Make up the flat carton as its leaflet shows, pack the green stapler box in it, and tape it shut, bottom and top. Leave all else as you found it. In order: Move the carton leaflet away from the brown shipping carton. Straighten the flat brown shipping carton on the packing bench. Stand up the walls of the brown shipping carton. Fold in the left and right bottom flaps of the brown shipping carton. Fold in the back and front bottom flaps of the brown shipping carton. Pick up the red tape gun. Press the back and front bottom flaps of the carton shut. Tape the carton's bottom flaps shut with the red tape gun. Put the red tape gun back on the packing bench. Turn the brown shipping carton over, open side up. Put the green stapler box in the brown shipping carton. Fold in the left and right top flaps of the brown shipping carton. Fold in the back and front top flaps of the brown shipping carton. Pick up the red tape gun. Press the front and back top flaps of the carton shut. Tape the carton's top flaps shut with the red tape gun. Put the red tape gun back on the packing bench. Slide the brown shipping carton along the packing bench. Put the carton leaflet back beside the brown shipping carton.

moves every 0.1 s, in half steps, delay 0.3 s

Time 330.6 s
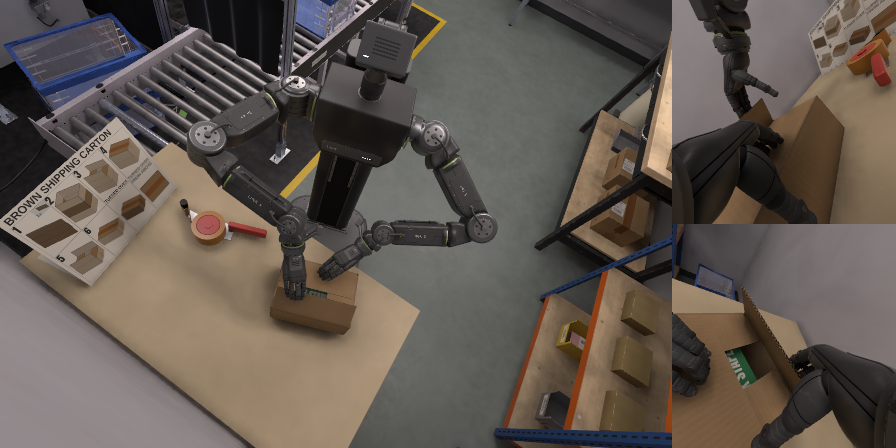C561 R518761337500600498520498402081t513489603i517594602m503592604r489590602l477586586e452699401 L546777353469593480579537550080t513511603i518411604m503409605r489410602l477412586e652731375

R501552510m500497501 L500510502i500507503
R501532504i500494502 L505504503i500508502
R500508498502502500500 L509494502505502495500i500509502m500515502
R498482492498504500500i499499500 L519472501506506492500
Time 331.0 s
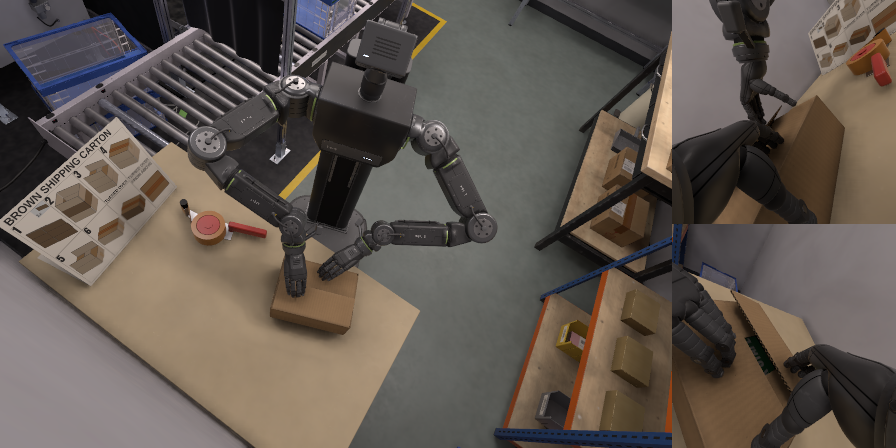C561 R519770340500600499520499402081t513489603i519586605m503590605r490590602l477586586e452704401 L546777353469593480579537550080t513511603i518412604m503409605r489410602l477412586e652731375

R499460488494506500500i499501499 L529450501506508490500i499508502m500514501
R498442486492508500500 L537432501506510490500i499505501e527420491
R498436484491508498500i499505498m500501500 L537424501506510490500i500494499m500505500
R498442486491508498500i499506497 L533432500506510492500i500490498m500499500
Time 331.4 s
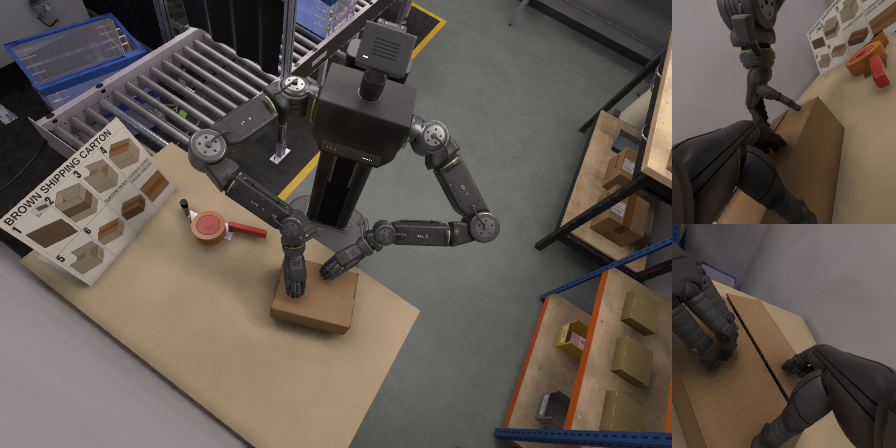C561 R519769339500600497518497402081t513489603i519582606m504588606r490590602l477586586e452704401 L548774353471594482581534549079t513511603i518420606m504417607r489410602l477412586e654727375

R499454490494506500500i499507497m500502499 L525444502504508493500m500491499
R499472496i500507497 L515464502m500489499
Ri500505498 Li500498499
R500494500i501503499 Lm500495499
